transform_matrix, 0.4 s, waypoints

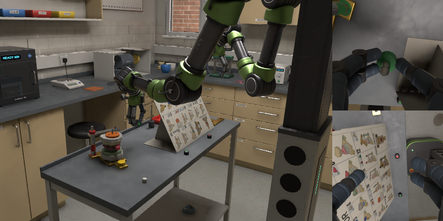R 425 -393 332, 0 0 -100, -100 -3 0, 61, tips 0 -40 146, 12 39 147, -12 38 147. L 591 34 131, -2 -3 -100, 9 -100 3, 18, tips 0 18 145, 12 -17 147, -12 -18 147. Base. Camera -284 1017 590, 56 -78 -29, -81 -59 2
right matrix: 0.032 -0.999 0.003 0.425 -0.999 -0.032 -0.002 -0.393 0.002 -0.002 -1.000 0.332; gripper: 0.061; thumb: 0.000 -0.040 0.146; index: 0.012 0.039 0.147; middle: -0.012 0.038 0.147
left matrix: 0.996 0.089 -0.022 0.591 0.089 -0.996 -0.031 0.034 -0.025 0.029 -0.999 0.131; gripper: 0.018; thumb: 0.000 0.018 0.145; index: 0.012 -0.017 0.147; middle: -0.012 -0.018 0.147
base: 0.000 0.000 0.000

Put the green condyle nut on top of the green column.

right matrix: 0.032 -0.999 0.002 0.426 -0.999 -0.032 -0.004 -0.392 0.004 -0.002 -1.000 0.333; gripper: 0.062; middle: -0.012 0.039 0.147
left matrix: 0.996 0.089 -0.023 0.591 0.089 -0.996 -0.032 0.035 -0.026 0.029 -0.999 0.131; gripper: 0.004; thumb: 0.000 0.012 0.143; index: 0.012 -0.012 0.145; middle: -0.012 -0.012 0.145
base: -0.018 -0.016 0.058
